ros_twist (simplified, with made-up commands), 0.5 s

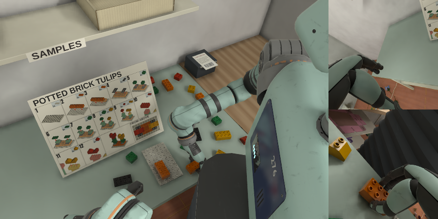R 152 -245 778, -1 0 -100, -70 71 0, 26, tips 13 20 104, 19 59 105, 5 59 105. L 386 122 1060, 0 0 -100, -100 0 0, 81, tips 13 10 103, 18 -89 104, 3 -90 105. Base. Camera 226 253 1630, 7 -66 -75, -99 -16 4

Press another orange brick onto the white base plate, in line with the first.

right_twist: {linear: {x: 0.000, y: 0.000, z: 0.033}, angular: {x: 0.00, y: -0.02, z: 0.00}}
right_gripper: {position: 0.011}
right_thumb: {thumb_x: 0.000, thumb_y: 0.000, thumb_z: 0.000}
right_index: {index_x: 0.000, index_y: 0.000, index_z: 0.000}
right_middle: {middle_x: 0.000, middle_y: 0.000, middle_z: 0.000}
left_twist: {linear: {x: 0.000, y: 0.000, z: 0.000}, angular: {x: 0.00, y: 0.00, z: 0.00}}
left_gripper: {position: 0.081}
left_thumb: {thumb_x: 0.000, thumb_y: 0.000, thumb_z: 0.000}
left_index: {index_x: 0.000, index_y: 0.000, index_z: 0.000}
left_middle: {middle_x: 0.000, middle_y: 0.000, middle_z: 0.000}
cmd_vel: {linear: {x: 0.000, y: 0.000}, angular: {z: 0.000}}
